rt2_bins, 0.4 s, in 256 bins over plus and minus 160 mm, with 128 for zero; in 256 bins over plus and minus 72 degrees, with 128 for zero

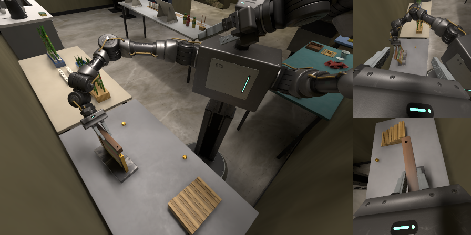R 553 -447 270, 23 71 -67, 95 -30 1, 26. L 363 -69 750, -10 -82 -57, -88 34 -33, 110. Base. Camera 857 29 944, -63 -25 -74, -42 91 6

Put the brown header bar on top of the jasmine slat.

0 128 128 122 127 129 128 254 128 128 128 128 128 128 0 128 128 128
